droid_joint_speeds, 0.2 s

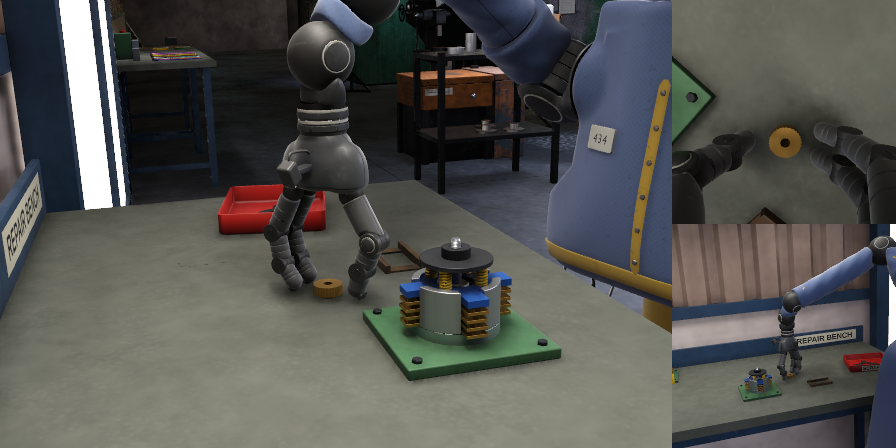R joints 133 4 -129 97 -50 38 -115, 755 87 27, 1 0 -100, 45 -89 0, 61, tips 0 -42 177, 15 41 178, -15 41 178. Torso joints 466. Base. Camera 1172 902 347, -45 -85 -27, -88 48 -4

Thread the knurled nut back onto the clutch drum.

[-0.03, 0.01, 0.01, 0.01, 0.00, -0.04, 0.00, 0.74, 0.000, 0.033, 0.000, 0.000, -0.031, 0.000, 0.000, -0.032, 0.000, 0.004, 0.000, 0.000, 0.00]
